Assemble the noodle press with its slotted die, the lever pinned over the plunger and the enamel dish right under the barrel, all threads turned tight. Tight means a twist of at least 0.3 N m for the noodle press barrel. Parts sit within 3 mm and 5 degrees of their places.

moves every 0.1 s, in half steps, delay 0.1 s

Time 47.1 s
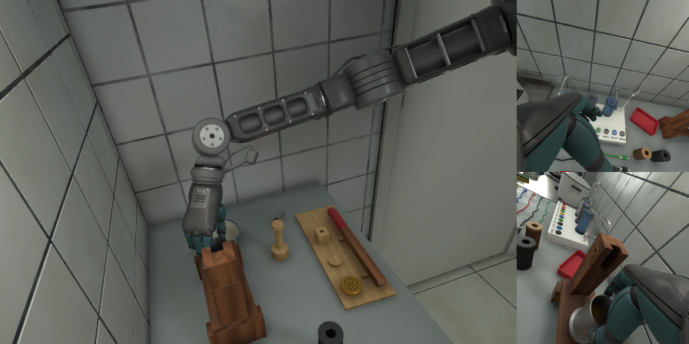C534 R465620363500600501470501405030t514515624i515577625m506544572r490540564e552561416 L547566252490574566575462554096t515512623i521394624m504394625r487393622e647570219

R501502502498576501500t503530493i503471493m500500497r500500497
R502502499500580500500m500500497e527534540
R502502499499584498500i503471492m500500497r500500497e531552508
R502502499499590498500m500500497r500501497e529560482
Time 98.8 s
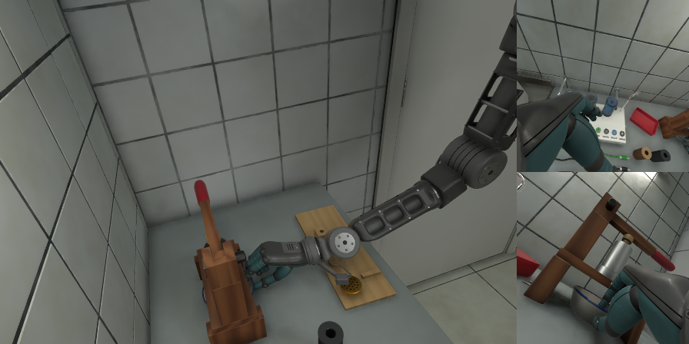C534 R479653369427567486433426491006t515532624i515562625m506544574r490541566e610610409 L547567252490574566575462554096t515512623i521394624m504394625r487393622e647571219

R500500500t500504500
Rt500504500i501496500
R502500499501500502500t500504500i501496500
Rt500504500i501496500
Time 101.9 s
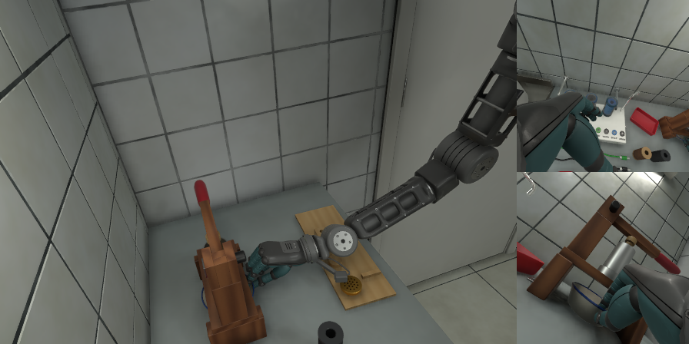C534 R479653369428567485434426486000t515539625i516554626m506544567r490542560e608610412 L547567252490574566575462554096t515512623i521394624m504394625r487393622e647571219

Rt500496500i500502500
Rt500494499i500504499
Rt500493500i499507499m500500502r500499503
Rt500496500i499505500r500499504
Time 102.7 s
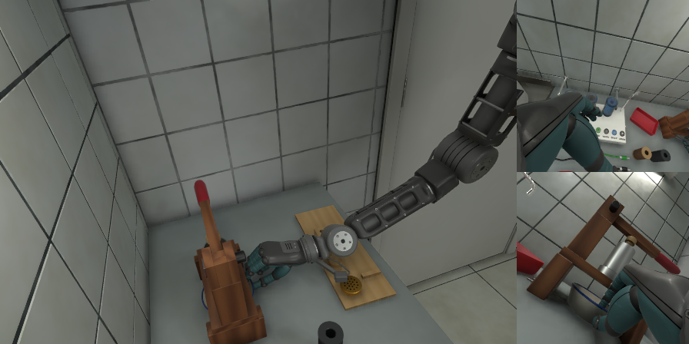C534 R479654369427567485434426486005t515532624i515561625m506544570r490540565e608610412 L547567252490574566575462554096t515512623i521394624m504394625r487393622e647571219

Rm500500502
Rm500500502
Rm500500502
R501496502m500500502
R504490502
R510482502
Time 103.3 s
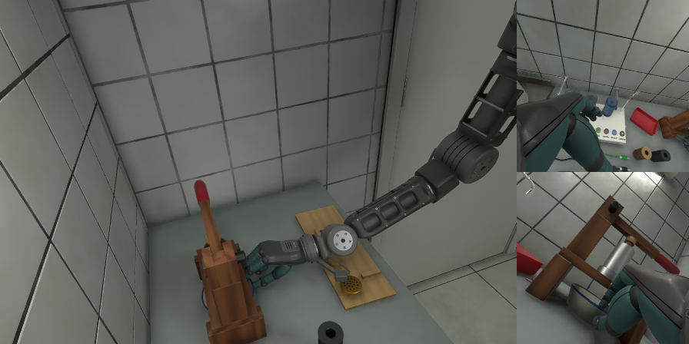C534 R479653369427567485434426486005t515532624i515562625m507544574r490540566e608610412 L547567252490574566575462554096t515512623i521394624m504394625r487393622e647571219

R518472503t500493500i500506500
R531460505t500487500i500513500
R543450510
R554442516
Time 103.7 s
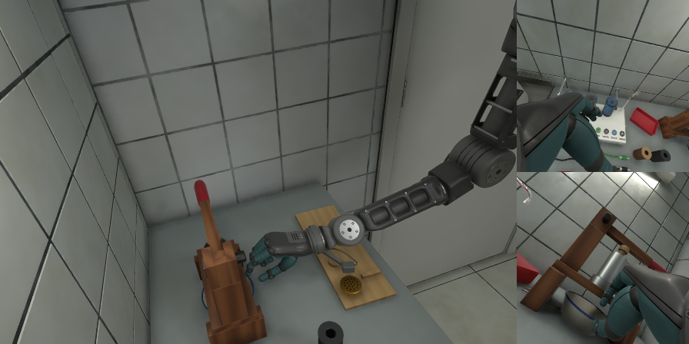C534 R484646370428567485434426486018t515524624i515570625m507544574r490540566e616611409 L547566252490574566575462554096t515512623i521394624m504394625r487393622e647571219

R557438519498500501500
R546450516
R531466510e539496490
R515484505
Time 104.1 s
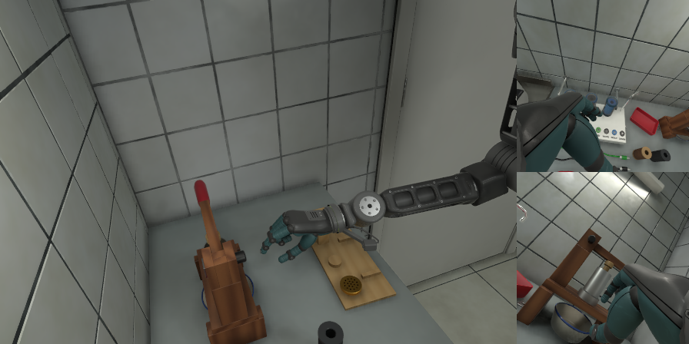C534 R494635374427567485435426486025t515519624i515574625m507544574r490540566e632612401 L547567252490574566575462554096t515512623i521394624m504394625r487393622e647571219

R504494502
hold
hold
hold
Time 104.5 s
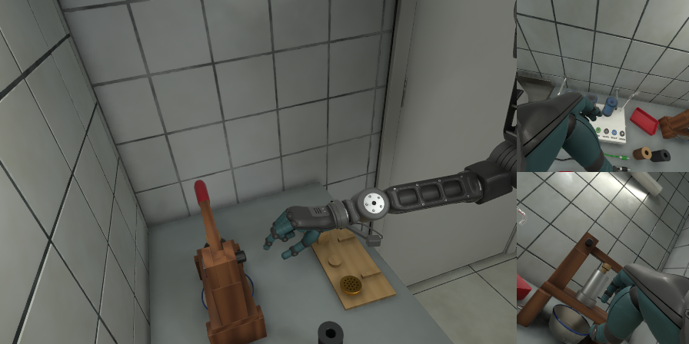C534 R495633374427567484435426486025t515519624i515574625m507544574r490540566e634611401 L547567252490574566575462554096t515512623i521394624m504394625r487393622e647571219

hold
hold
hold
hold
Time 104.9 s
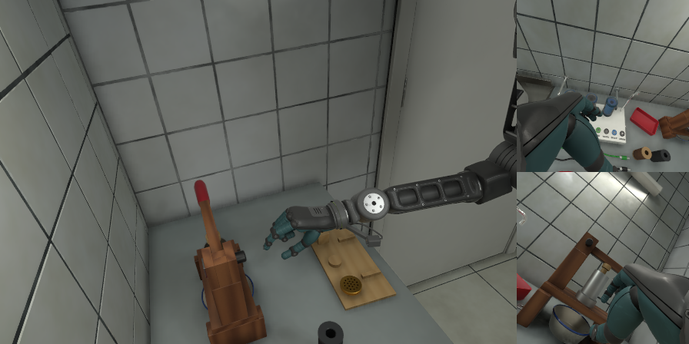C534 R495633374427567484435426486025t515519624i515574625m507544574r490540566e634611401 L547567252490574566575462554096t515512623i521394624m504394625r487393622e647571219

hold
hold
hold
hold
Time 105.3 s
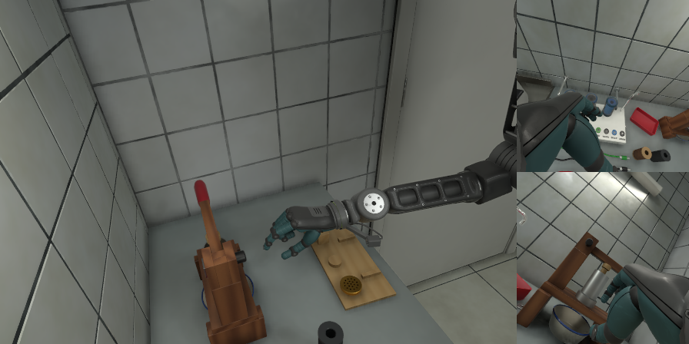C534 R495633374427567484435426486025t515519624i515574625m507544574r490540566e634611401 L547567252490574566575462554096t515512623i521394624m504394625r487393622e647571219

done
